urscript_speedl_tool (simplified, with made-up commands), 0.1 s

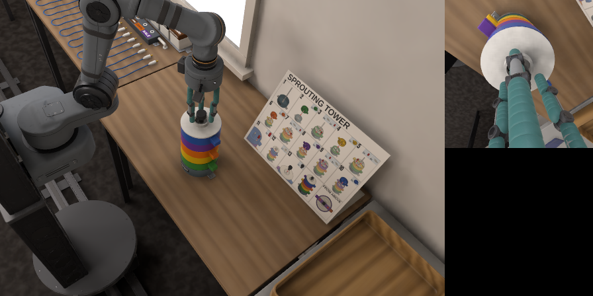R 2 843 751, -1 100 0, 82 0 57, 48. Base. Camera 1092, 6 80 60, 100 -8 0

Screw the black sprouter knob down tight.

speedl(in_tool([0.003, 0.008, 0.002, 0.00, 0.00, 0.00]), a=5)
rq_move(158)
set_base([0.000, 0.000, 0.00])
